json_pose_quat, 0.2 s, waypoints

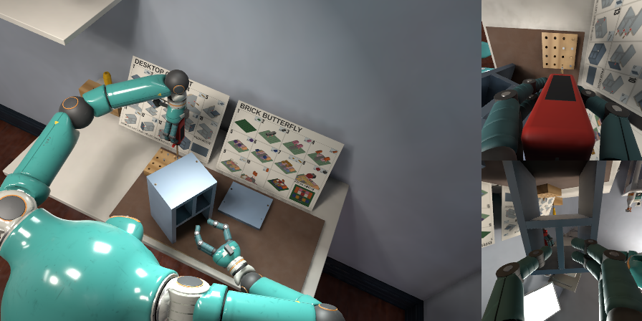R 321 -163 164, 46 89 -1, -89 46 0, 30, tips 0 -24 145, 12 22 146, -12 23 146. L 559 66 246, -2 -1 -100, 100 -2 -2, 35, tips 0 25 145, 12 -27 146, -12 -27 146. Base. Camera -190 -337 1284, 58 12 -80, 38 -91 13
{"right": {"position": [0.321, -0.163, 0.164], "rotation": [0.601, -0.370, 0.606, 0.366], "gripper": 0.030, "thumb": [0.000, -0.024, 0.145], "index": [0.012, 0.022, 0.146], "middle": [-0.012, 0.023, 0.146]}, "left": {"position": [0.559, 0.066, 0.246], "rotation": [0.004, -0.715, -0.699, 0.011], "gripper": 0.035, "thumb": [0.000, 0.025, 0.145], "index": [0.012, -0.027, 0.146], "middle": [-0.012, -0.027, 0.146]}, "base": [0.000, 0.000, 0.000]}

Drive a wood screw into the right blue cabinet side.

{"right": {"rotation": [0.600, -0.370, 0.607, 0.367], "index": [0.012, 0.023, 0.146]}, "left": {"position": [0.559, 0.066, 0.247], "gripper": 0.021, "thumb": [0.000, -0.009, 0.129], "index": [0.012, 0.004, 0.134], "middle": [-0.012, 0.004, 0.134]}}
